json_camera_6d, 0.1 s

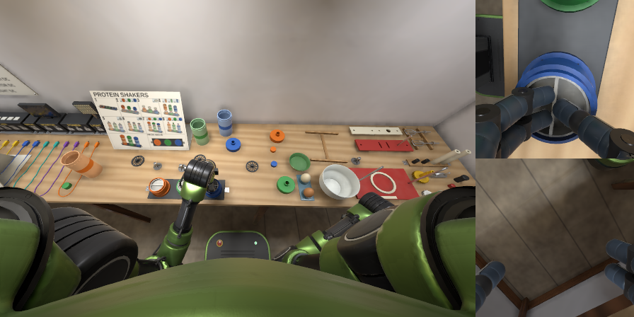R 519 302 699, 0 50 86, -88 -42 24, 88, tips 0 -53 145, 12 52 147, -12 52 147. L -119 118 715, 0 58 81, 2 -81 58, 0, tips 0 7 145, 12 -8 146, -12 -8 146. Base. Camera 739, 0 -51 -86
{"right": {"position": [0.519, 0.302, 0.699], "rotation": [-0.482, 0.756, -0.443, -0.876, -0.417, 0.242], "gripper": 0.088, "thumb": [0.000, -0.053, 0.145], "index": [0.012, 0.052, 0.147], "middle": [-0.012, 0.052, 0.147]}, "left": {"position": [-0.119, 0.118, 0.715], "rotation": [-1.000, -0.017, 0.008, 0.019, -0.813, 0.582], "gripper": 0.000, "thumb": [0.000, 0.007, 0.145], "index": [0.012, -0.008, 0.146], "middle": [-0.012, -0.008, 0.146]}, "base": [0.000, 0.000, 0.000]}

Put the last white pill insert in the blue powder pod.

{"right": {"position": [0.520, 0.302, 0.699], "rotation": [-0.482, 0.756, -0.443, -0.876, -0.417, 0.242], "gripper": 0.089, "thumb": [0.000, -0.053, 0.145], "index": [0.012, 0.053, 0.147], "middle": [-0.012, 0.052, 0.147]}, "left": {"position": [-0.119, 0.119, 0.715], "rotation": [-1.000, -0.017, 0.009, 0.019, -0.814, 0.580], "gripper": 0.000, "thumb": [0.000, 0.009, 0.145], "index": [0.012, -0.010, 0.146], "middle": [-0.012, -0.010, 0.146]}, "base": [0.000, 0.000, 0.000]}
